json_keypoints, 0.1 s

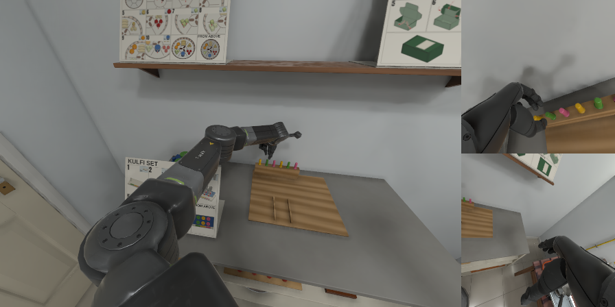R 352 -234 587, 0 0 -100, 100 0 0, 96, tips 15 -12 123, 21 106 124, 4 106 125, -13 107 122, -28 104 102. L 651 467 156, 0 0 -100, -57 -82 0, 24, tips 15 -27 125, 24 -66 126, 6 -66 125, -10 -40 66, -21 -40 59. Base. Head 50 35. Camera 49 68 661, 52 63 -58, 77 -64 0
{"right": {"points": [352.4, -234.2, 707.3, 293.9, -233.7, 587.5, 409.9, -233.6, 587.1], "thumb": [15.0, -12.1, 123.1], "index": [21.1, 105.7, 124.2], "middle": [4.0, 106.3, 125.3], "ring": [-12.5, 106.7, 121.6], "little": [-28.1, 104.4, 102.2]}, "left": {"points": [651.7, 466.9, 276.3, 638.9, 449.0, 156.3, 664.0, 485.0, 156.3], "thumb": [14.8, -27.2, 124.6], "index": [23.7, -66.3, 125.5], "middle": [6.3, -65.9, 125.3], "ring": [-9.8, -40.2, 65.8], "little": [-21.0, -39.5, 59.1]}, "base": [0.0, 0.0, 0.000], "head": [0.880, 0.619]}

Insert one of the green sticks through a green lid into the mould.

{"right": {"points": [352.2, -234.1, 707.3, 293.9, -233.8, 587.4, 409.9, -233.7, 587.1]}, "left": {"points": [652.1, 468.0, 266.9, 639.3, 450.1, 146.9, 664.3, 485.9, 146.9], "thumb": [15.1, -27.6, 124.7], "index": [23.7, -66.2, 125.5], "middle": [6.3, -65.4, 125.0], "ring": [-9.7, -40.3, 65.4], "little": [-21.5, -39.5, 58.4]}, "base": [0.1, -0.2, 0.000]}
